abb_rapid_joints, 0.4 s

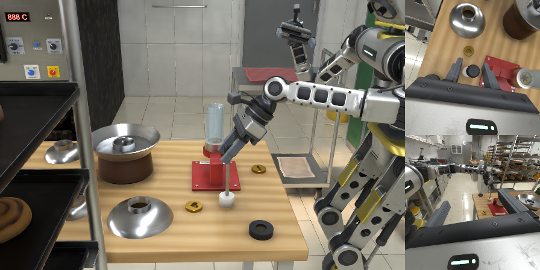R joints 28 29 7 132 -70 78 -35, 329 -101 349, 9 99 -7, 96 -7 26, 110. L joints 82 65 -81 89 -114 61 36, 588 398 153, 60 7 -80, 12 -99 0, 45. Torso joints 416. Camera 624 1298 607, 2 -91 -41, -100 -3 0
T_ROB_R: MoveAbsJ [27.8,28.6,7.3,132.0,-70.4,78.1,-34.9], vmax, fine, tool0;
T_ROB_R: g_MoveTo 110.0;
T_ROB_L: MoveAbsJ [82.2,64.8,-81.1,89.4,-114.3,60.8,36.5], vmax, fine, tool0;
T_ROB_L: g_MoveTo 45.1;
Set_torso [415.8];

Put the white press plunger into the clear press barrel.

T_ROB_L: MoveAbsJ [81.8,64.4,-81.2,88.8,-114.4,60.3,36.4], vmax, fine, tool0;
T_ROB_L: g_MoveTo 11.1;
